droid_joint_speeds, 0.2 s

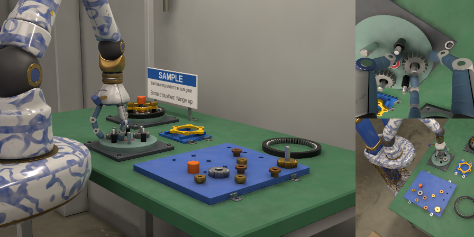R joints -27 30 2 115 -2 35 -56, 425 194 861, 0 -1 -100, 7 100 -1, 58, tips 0 -37 147, 33 19 146, -32 18 146. Torso joints 527. Base. Camera -350 -1003 1223, 63 74 -22, 76 -65 0

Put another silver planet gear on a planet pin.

[0.00, 0.00, 0.00, 0.00, 0.00, 0.00, 0.00, 0.56, 0.000, 0.000, 0.000, 0.000, 0.000, 0.000, -0.005, 0.004, 0.002, 0.000, 0.000, 0.000, 0.00]
